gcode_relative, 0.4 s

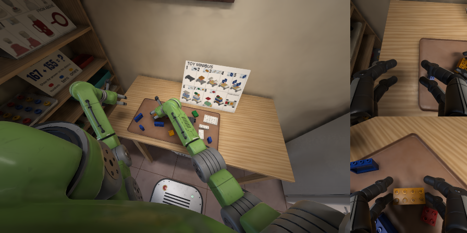R 544 267 55, 33 53 -78, 85 -53 0, 56, tips 18 -36 146, 18 36 146, -18 39 147, -18 -38 146. L 489 478 171, 57 2 -82, 4 -100 0, 45, tips 18 31 147, 18 -30 147, -18 -30 147, -18 30 147. Base. Head 15 56. Camera 102 23 715, 54 15 -83, 26 -96 0

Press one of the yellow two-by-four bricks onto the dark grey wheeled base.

T1 G91 G1 X-15.6 Y-84.8 Z33.3 A0.1 B-0.5 C16.6 S4.5
T1 M100 (thumb) 0.0 25.2 -6.2
T1 M100 (index) 0.0 -34.7 -9.8
T1 M100 (middle) 0.0 -32.5 -9.7
T1 M100 (ring) 0.0 31.7 -9.5
T2 G91 G1 X-0.2 Y-0.4 Z0.3 A0.0 B0.0 C0.0 S44.7
